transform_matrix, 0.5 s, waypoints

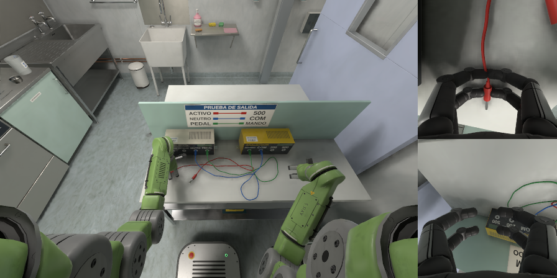R 432 -427 160, 49 -32 -82, 8 94 -32, 30, tips 18 -23 130, 18 23 130, -18 23 131, -18 -23 131. L 503 198 -4, 0 0 -100, -94 -34 0, 0, tips 19 5 128, 18 -6 128, -18 -11 127, -18 12 127. Base. Head 0 52. Camera 108 -1 807, 61 0 -79, 0 -100 0
right matrix: -0.871 0.077 0.485 0.432 -0.093 0.944 -0.316 -0.427 -0.482 -0.321 -0.815 0.160; gripper: 0.030; thumb: 0.018 -0.023 0.130; index: 0.018 0.023 0.130; middle: -0.018 0.023 0.131; ring: -0.018 -0.023 0.131
left matrix: 0.340 -0.940 -0.003 0.503 -0.940 -0.340 0.000 0.198 -0.001 0.003 -1.000 -0.004; gripper: 0.000; thumb: 0.019 0.005 0.128; index: 0.018 -0.006 0.128; middle: -0.018 -0.011 0.127; ring: -0.018 0.012 0.127
base: 0.000 0.000 0.000
head: -0.001 0.909

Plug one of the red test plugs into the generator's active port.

right matrix: -0.871 0.077 0.485 0.432 -0.093 0.944 -0.317 -0.427 -0.482 -0.321 -0.815 0.160
left matrix: 0.316 -0.949 -0.005 0.503 -0.949 -0.316 0.001 0.199 -0.002 0.004 -1.000 0.028; thumb: 0.019 -0.015 0.111; index: 0.018 0.028 0.099; middle: -0.018 0.018 0.104; ring: -0.018 -0.018 0.104
